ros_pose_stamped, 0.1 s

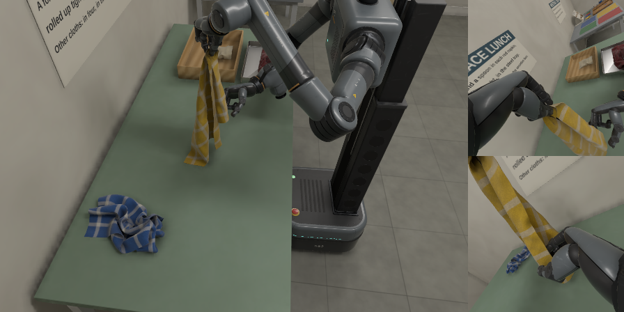R 477 222 184, 21 90 -37, 97 -23 0, 15, tips 17 29 123, 25 60 125, 6 62 125, -13 40 67. L 529 229 427, 13 -17 -98, -55 81 -21, 0, tips 16 -37 125, 24 -52 125, 6 -51 126, -14 -43 56. Base. Camera 391 1151 963, 5 -68 -73, -100 -8 1
right_pose: {position: {x: 0.4770, y: 0.2224, z: 0.1840}, orientation: {x: -0.650, y: -0.514, z: -0.439, w: 0.347}}
right_gripper: {position: 0.0151}
right_thumb: {thumb_x: 0.0168, thumb_y: 0.0293, thumb_z: 0.1235}
right_index: {index_x: 0.0247, index_y: 0.0599, index_z: 0.1249}
right_middle: {middle_x: 0.0056, middle_y: 0.0619, middle_z: 0.1247}
right_ring: {ring_x: -0.0131, ring_y: 0.0402, ring_z: 0.0668}
left_pose: {position: {x: 0.5291, y: 0.2288, z: 0.4267}, orientation: {x: -0.294, y: 0.950, z: -0.102, w: 0.036}}
left_gripper: {position: 0.0000}
left_thumb: {thumb_x: 0.0160, thumb_y: -0.0369, thumb_z: 0.1245}
left_index: {index_x: 0.0239, index_y: -0.0524, index_z: 0.1250}
left_middle: {middle_x: 0.0056, middle_y: -0.0509, middle_z: 0.1259}
left_ring: {ring_x: -0.0136, ring_y: -0.0428, ring_z: 0.0561}
base: {forward: 0.0000, left: 0.0000, turn_left: 0.000}

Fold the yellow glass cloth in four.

right_pose: {position: {x: 0.4786, y: 0.2209, z: 0.1850}, orientation: {x: -0.636, y: -0.531, z: -0.430, w: 0.358}}
right_gripper: {position: 0.0062}
right_thumb: {thumb_x: 0.0168, thumb_y: 0.0334, thumb_z: 0.1235}
right_index: {index_x: 0.0236, index_y: 0.0537, index_z: 0.1249}
right_middle: {middle_x: 0.0056, middle_y: 0.0568, middle_z: 0.1248}
left_pose: {position: {x: 0.5290, y: 0.2287, z: 0.4268}, orientation: {x: -0.294, y: 0.950, z: -0.101, w: 0.037}}
left_thumb: {thumb_x: 0.0184, thumb_y: -0.0569, thumb_z: 0.1177}
left_index: {index_x: 0.0230, index_y: -0.0432, index_z: 0.1213}
left_middle: {middle_x: 0.0056, middle_y: -0.0404, middle_z: 0.1205}
left_ring: {ring_x: -0.0134, ring_y: -0.0424, ring_z: 0.0563}
